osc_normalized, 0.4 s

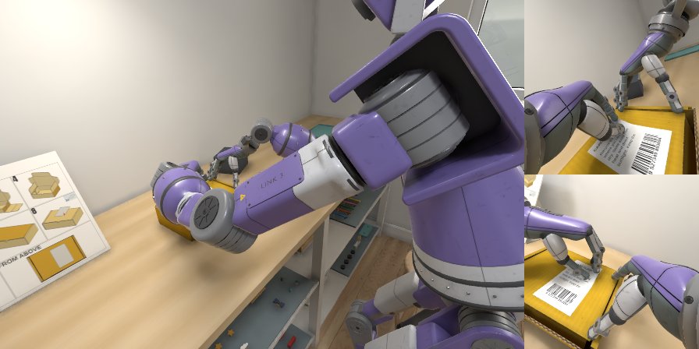R 581 -90 74, 6 35 -94, 100 -5 5, 96, tips 22 -10 124, 20 102 125, 2 120 122, -13 107 122. L 625 -29 83, 8 -48 -87, -54 72 -44, 9, tips 24 -34 125, 21 -58 125, 4 -58 125, -13 -59 121. Base. Camera 55 566 516, 44 -77 -45, -88 -48 -4

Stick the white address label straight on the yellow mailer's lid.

[0.000, 0.000, -0.012, 0.000, 0.000, 0.000, -0.91, -0.029, -0.010, -0.010, 0.000, 0.000, 0.000, 0.012, -0.061, 0.008, 0.000, 0.000, 0.000, -0.193, 0.134, -0.012, 0.000, 0.000, 0.000, 0.79, -0.027, -0.008, -0.005, 0.000, 0.000, 0.000, 0.000, 0.000, 0.000, 0.000, 0.000, 0.000, 0.000, 0.000, 0.000]
